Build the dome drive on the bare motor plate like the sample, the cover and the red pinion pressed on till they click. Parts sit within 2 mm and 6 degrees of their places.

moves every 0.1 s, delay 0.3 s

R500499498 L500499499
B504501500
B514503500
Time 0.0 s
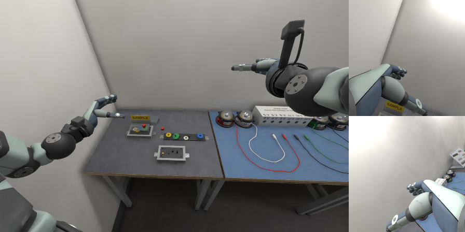C542 R550536343452524584587504549081t513490603i518589604m503590605r489590602e595524244 L448575348581522554549526417080t513510603i518411604m503411605r489410602e415520276

R501500501 L501500500 B526507500
B538510500
B545512500
B549512500
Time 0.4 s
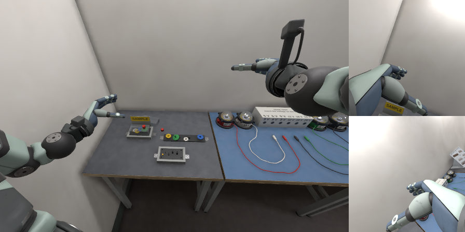C541 R550535343452524584587504549081t513490603i518589604m503590605r489590602e595524247 L448575349581522555549527417080t513510603i518411604m503411605r489410602e415520279

B546512501
B540510501
B530508500
B517504500
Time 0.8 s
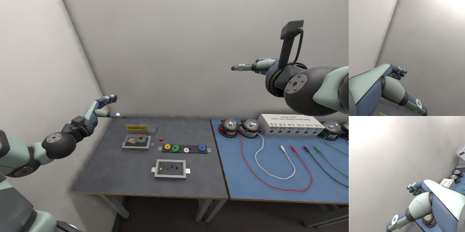C542 R551536343452525584587505549081t513490603i518589604m503590605r489590602e595524243 L448576348581523554549526417080t513510603i518411604m503411605r489410602e415519275

hold
hold
hold
hold
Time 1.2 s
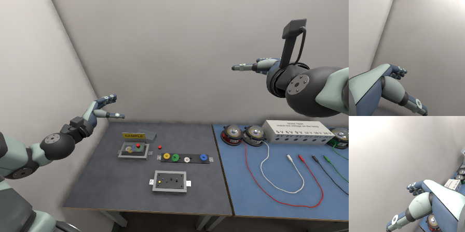C542 R550536342452525584587504549081t513490603i518589604m503590605r489590602e595524242 L448576347581522554549526417080t513510603i518411604m503411605r489410602e415519274

hold
hold
hold
hold
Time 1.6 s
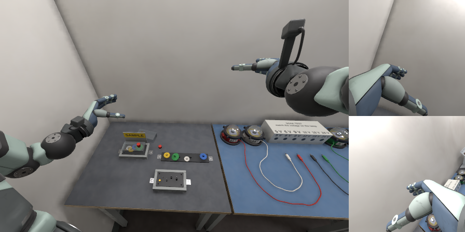C542 R550536343452524584587504549081t513490603i518589604m503590605r489590602e595524245 L448575348581522554549526417080t513510603i518411604m503411605r489410602e415520276

R501499497
Ri499500500m500496500r500499500
Ri498500500m500476497r500485501
Ri496500500m501455480r501459492
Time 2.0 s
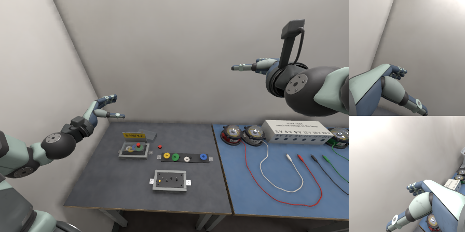C542 R550536343452524584587504549081t513490603i518589604m503590605r489590602e595524245 L448575348581522554549526417080t513510603i518411604m503411605r489410602e415520276

R500499498i496500500m502454466r502447467
Rm501471462r502461457
Rr502483465
Rm501498488r501497484
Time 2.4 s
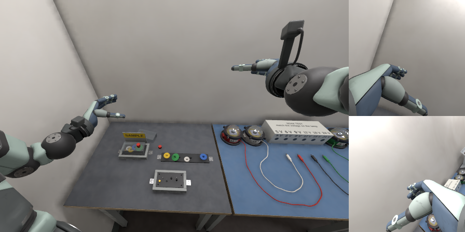C542 R551536343452524584587504549066t513490603i514589604m504547588r490550594e595524244 L448575348581522554549526417080t513510603i518411604m503411605r489410602e415520276

Rr500499494
R500501499t500501500i500498500r500500495
R498508499499499496500t500504501i500495501
R495518498497498491500t500508501i500492498r500501498
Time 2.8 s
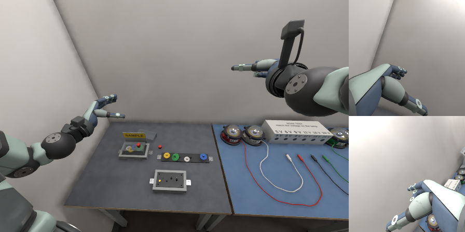C542 R550536343452524584587504549060t513489603i513588604m505537563r492533559e595524244 L448575348581522554549526417080t513510603i518411604m503411605r489410602e415520276

R491528498496497487500t500509498i500492493
R489533498495496484500t500511492i500492489
R489535499495495483500t500511488i500493487
R489536499495494483500t500510488i500492491
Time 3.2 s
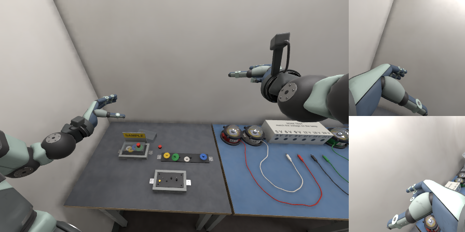C542 R548543343453533582586496551047t513497604i513577604m506537563r492534555e593524246 L448575348581522554549526417080t513510603i518411604m503411605r489410602e415520276

R489537498494494483500t500510493i500496496
R488536498494493484500t500504497i500496499
R488536498494492484500t500503499i500497500e494506517
R489536499494492484500t500502499i500498499e494508518
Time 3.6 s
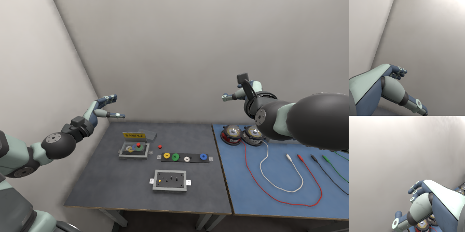C542 R543560343457551575578479559030t513510592i513568591m506537563r492534555e590524251 L448575348581522554549526417080t513510603i518411604m503411605r489410602e415520276

R489537499494492485500t500509498i501492498m500500498r500500499e493508518
R489536499493491486500t500502500i500499500m499500500r500499500
R488536499493491486500t500506499i501493499m500500499r500500499
R488536499493490486500t500497501i499503501m500500501r500500501
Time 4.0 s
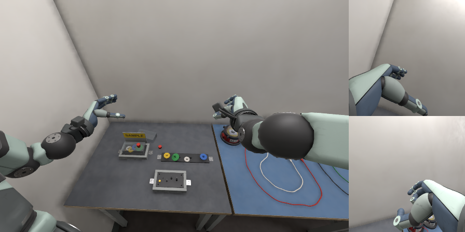C542 R538576343463567565564468570023t513515590i513564591m506537562r492534555e587526258 L448575348581522554549526417080t513510603i518411604m503411605r489410602e415519276

R488536499493489486500
R489536499493489487500
R489536499492489487500
R488537499492489488500
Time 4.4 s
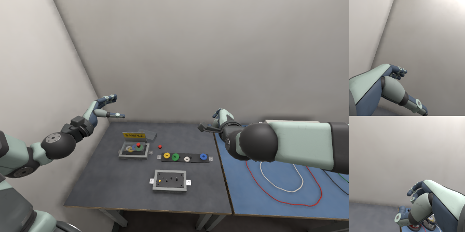C542 R533592342470580552545464582021t513516590i514563591m505537562r492534555e583530265 L448575348581522554549526417080t513510603i518411604m503411605r489410602e415519276

R488537499492488488500e494517519
R488536499491488489500e495518518
R489536499491488490500
R489537499491488490500
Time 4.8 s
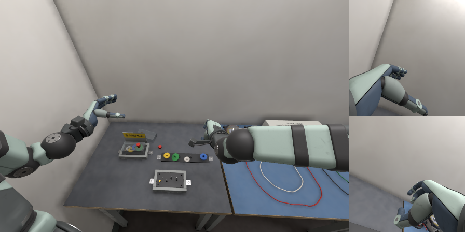C542 R528609342479591537524468592023t513515591i513564591m505537562r492534556e580536273 L448575348581522554549526417080t513510603i518411604m503411605r489410602e415519276

R488537499491487491500
R487537499490487491500
R488536499490487492500
R488536500490487492500
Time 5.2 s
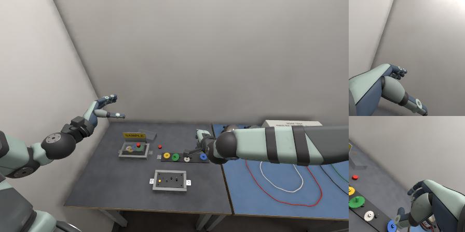C542 R523626342488597521502480598023t513515591i513564591m505537562r492534556e576543280 L448575348581522554549526417080t513510603i518411604m503411605r489410602e415520276

R491531500491489494500
R492524499492491496500
R496515498495494497500
R499505499499498499500
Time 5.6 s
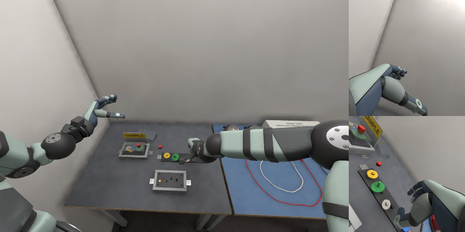C542 R518641341497600504483495598023t513515591i513564591m505537562r492534556e570550286 L448575348581522554549526417080t513510603i518411604m503411605r489410602e415520276

hold
hold
hold
hold
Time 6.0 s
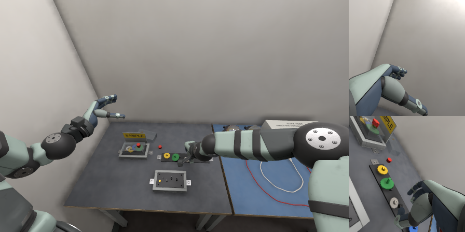C542 R517645341500600500478500597023t513515591i513564591m505537562r492534556e568553287 L448575348581522554549526417080t513510603i518411604m503411605r489410602e415519276

hold
R501498498
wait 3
R500507501
R500515503e500516506
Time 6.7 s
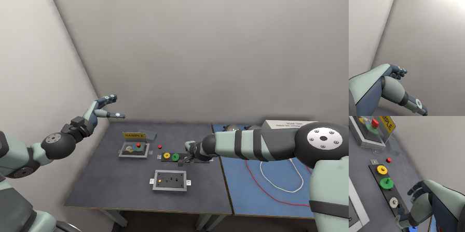C542 R517645341500600500478500598023t513515591i513564591m505537562r492534556e568552287 L448575348581522554549526417080t513510603i518411604m503411605r489410602e415520276

R500523504
R501526504500500501500t500501500i500498500
R500523502t500502499m500500499r500500499
R500516499t500501500i500499500m499500500
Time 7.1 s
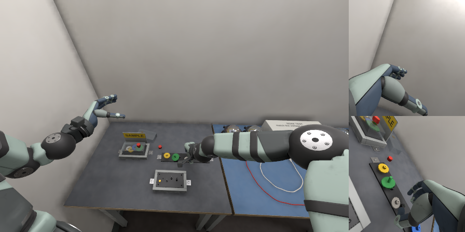C542 R517651343500600500478500598023t513515591i513564591m505537562r492534556e568558289 L448575348581522554549526417080t513510603i518411604m503411605r489410602e415520276

R501508498t500502500i500498500m500500499
Rt501500500i500500501m500500501
Ri500500501
Rt500501500i500499500r500500501
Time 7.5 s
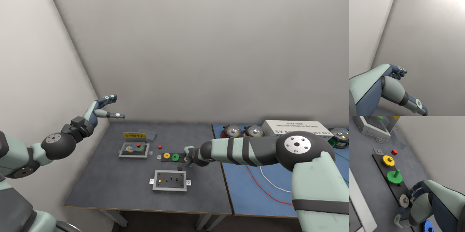C542 R517658343499600500478500597021t513516591i514562591m505537562r492534555e567563291 L448575348581522554549526417080t513510603i518411604m503411605r489410602e415520276

Rt500505500i500495500
hold
hold
Rt500502500i500496501
Rt500502500i500496501
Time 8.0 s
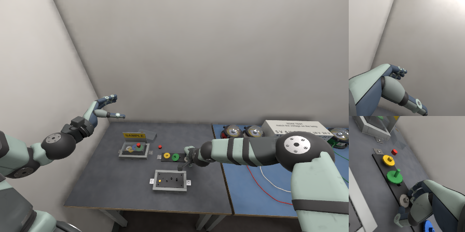C542 R517658343499600500478500597017t514519591i514560591m505537563r492534556e567563291 L448575348581522554549526417080t513510603i518411604m503411605r489410602e415520276

Rt500499500i500500501
Rt500500499i500499499m500500499r500500499
Rt500501499i500498499m500500497r500500497
Rt501503499i501496499
R500500499m500500497
Rm500500497r500500498
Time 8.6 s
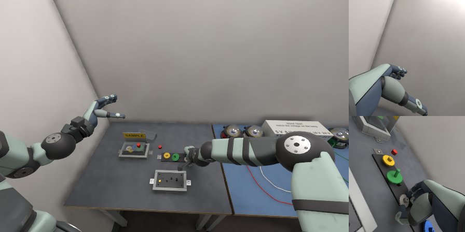C542 R517658343499600500478500597014t514520590i514556591m505537562r492534555e567563291 L448575348581522554549526417080t513510603i518411604m503411605r489410602e415520276

Rr500500498
R500499499m500500497r500500498
R500495499t500502499r500501498
R500489499
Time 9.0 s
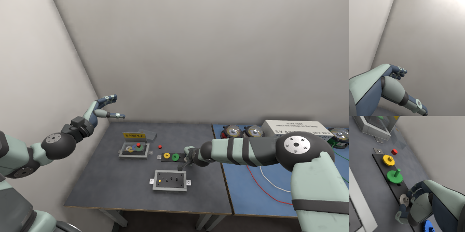C542 R517659343499600500478500597012t515521590i515556591m505537558r492534552e567563291 L448575348581522554549526417080t513510603i518411604m503411605r489410602e415520276

R499479498500501500500
R496471495
R485471484500503500500
R473476473500504500500
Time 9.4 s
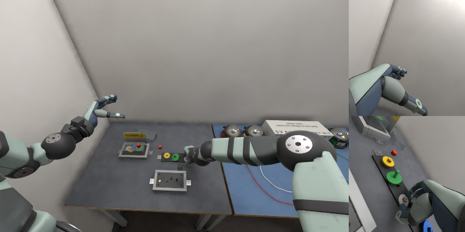C542 R517656343499600500478500598012t515522590i515556592m505537556r492535550e567560290 L448576348581522554549526417080t513510603i518411604m503411605r489410602e415520276

R465484467500505500500
R463492465500505500500
R462499464500505500500e460500501
R464503465500505500500e458505500
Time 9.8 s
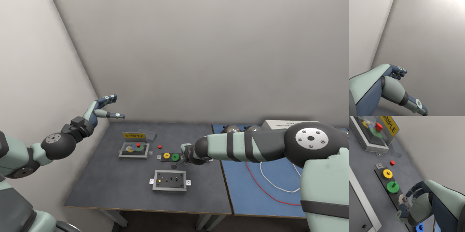C542 R508644336499600500482500598012t515522590i515556592m505537556r492535550e559551288 L448575348581522554549526417080t513510603i518411604m503411605r489410602e415520276

R471510471500504500500e465512502
R480513479500503500500e477521505
R490510489e489518505
R497504496e496508502
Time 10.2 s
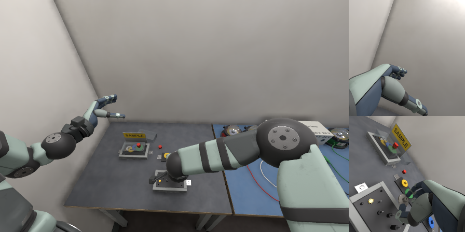C542 R492644321499600500490500599012t515522590i515556592m505537556r492535550e543552288 L448575348581522554549526417080t513510603i518411604m503411605r489410602e416519276

Re499502500
hold
hold
hold
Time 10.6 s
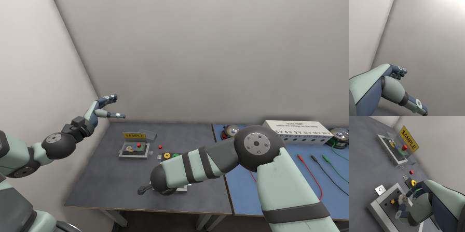C542 R488648317499600500492500600012t515522590i515556592m505537556r492535550e540557289 L449576348581522554549526417080t513510603i518411604m503411605r489410602e416520276

R501501499503500498500
R501503498506500497500e490508501
R500504498505500498500
R500505499e499511503
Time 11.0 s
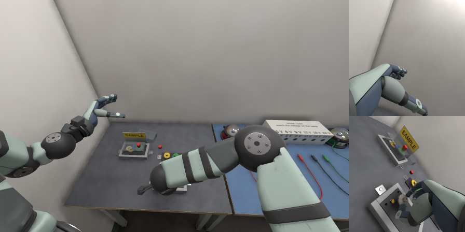C542 R488648317499600500492500600012t515522590i515556592m505537556r492535550e539557289 L449575348581522554549526417080t513510603i518411604m503411605r489410602e416519276

R501505499e502510503
R501505499
R501505499 L501499499
R501505499
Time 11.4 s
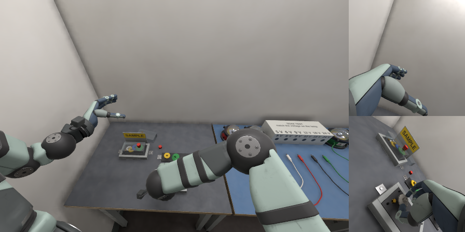C542 R489650317502600505492495600012t515522590i515556592m505537556r492535550e538561290 L449575348581522554549526417080t513510603i518411604m503411605r489410602e416519276

R501503499
hold
hold
Rt499501500
